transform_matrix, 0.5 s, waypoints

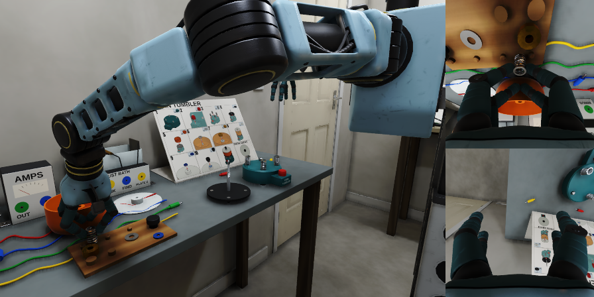R 459 -295 273, 0 0 -100, 0 100 0, 112, tips 19 -66 131, 19 66 131, -19 66 131, -19 -66 131. L 501 523 45, 33 -9 -94, 25 97 0, 14, tips 18 15 131, 19 -15 131, -19 -7 128, -19 8 128. Base. Camera -21 740 321, 60 -77 -23, -79 -61 -1
right matrix: -1.000 0.000 -0.002 0.459 0.000 1.000 -0.001 -0.295 0.002 -0.001 -1.000 0.273; gripper: 0.112; thumb: 0.019 -0.066 0.131; index: 0.019 0.066 0.131; middle: -0.019 0.066 0.131; ring: -0.019 -0.066 0.131
left matrix: -0.911 0.246 0.330 0.501 0.230 0.969 -0.088 0.523 -0.341 -0.004 -0.940 0.045; gripper: 0.014; thumb: 0.018 0.015 0.131; index: 0.019 -0.015 0.131; middle: -0.019 -0.007 0.128; ring: -0.019 0.008 0.128
base: 0.000 0.000 0.000

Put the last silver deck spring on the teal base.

right matrix: -1.000 0.000 -0.002 0.459 0.000 1.000 0.000 -0.295 0.002 0.000 -1.000 0.273
left matrix: -0.899 0.293 0.326 0.497 0.273 0.956 -0.105 0.479 -0.342 -0.005 -0.940 0.130; gripper: 0.000; thumb: 0.018 0.010 0.130; index: 0.019 -0.007 0.128; middle: -0.019 -0.009 0.129; ring: -0.019 0.010 0.129
